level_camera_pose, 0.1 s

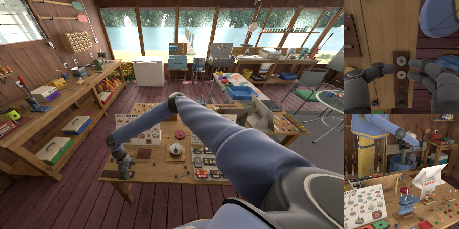R -330 892 400, 0 100 0, -9 0 -100, 28, tips 0 -26 158, 15 25 160, -15 24 160. Base. Camera 937, 0 63 77, 100 0 0
R417723350500600500491500400028t500500500i500500500m500500500 B500500500

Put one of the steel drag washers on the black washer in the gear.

R418723350499600500491500400028
